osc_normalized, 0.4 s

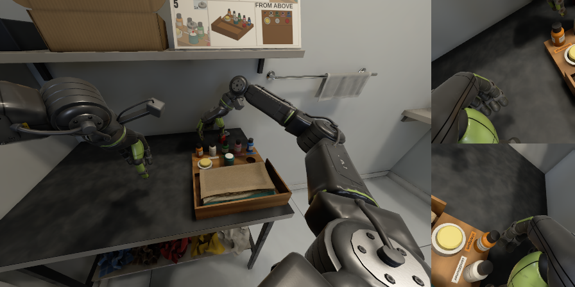R 528 -313 118, 0 0 -100, 53 85 0, 55, tips 15 12 125, 24 82 126, 6 82 125, -10 40 66, -21 39 59. L 439 -46 160, -16 -6 -99, -96 25 14, 46, tips 15 -16 124, 21 -77 125, 4 -78 125, -13 -78 122, -28 -80 109. Base. Head -33 35. Camera 95 -50 445, 68 -45 -58, -55 -84 0

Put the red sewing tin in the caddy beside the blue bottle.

[0.231, -0.330, -0.026, -0.008, 0.007, -0.395, -0.14, 0.000, 0.000, 0.000, 0.000, 0.000, 0.000, 0.000, 0.000, 0.000, 0.000, 0.000, 0.000, 0.000, 0.000, 0.000, 0.000, 0.000, 0.000, 0.000, 0.000, 0.000, 0.04, 0.000, 0.000, 0.000, 0.000, 0.000, 0.000, 0.000, 0.000, 0.000, 0.000, 0.000, 0.000, 0.000, 0.000, 0.000, 0.000, 0.000, 0.000, 0.000, 0.000]
